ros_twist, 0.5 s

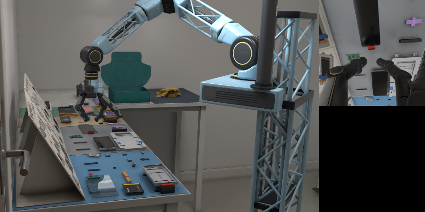R 700 242 887, 0 0 -100, -74 -67 0, 24, tips 0 -25 176, 30 125 157, 0 22 178, -30 125 157. Base. Camera -504 1652 1336, 50 -84 -21, -85 -52 3

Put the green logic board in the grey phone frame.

twist: {linear: {x: 0.046, y: 0.104, z: -0.050}, angular: {x: 0.01, y: 0.00, z: 0.28}}
gripper: {position: 0.025}
thumb: {thumb_x: 0.000, thumb_y: 0.000, thumb_z: 0.000}
index: {index_x: 0.000, index_y: 0.000, index_z: 0.000}
middle: {middle_x: 0.000, middle_y: 0.000, middle_z: 0.000}
ring: {ring_x: 0.000, ring_y: 0.000, ring_z: 0.000}
cmd_vel: {linear: {x: 0.000, y: 0.000}, angular: {z: 0.000}}
